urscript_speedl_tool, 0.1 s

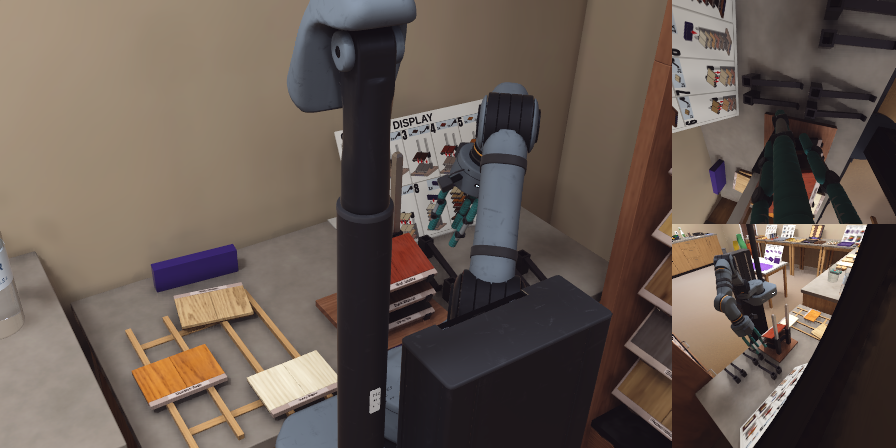R 232 876 1371, -27 94 20, 94 30 -16, 50. Base. Camera 1037, 0 53 85, 100 0 0

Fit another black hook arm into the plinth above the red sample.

speedl(in_tool([0.132, 0.013, 0.200, -0.26, 0.09, 0.68]), a=5)
rq_move(155)
set_base([0.000, 0.000, 0.00])
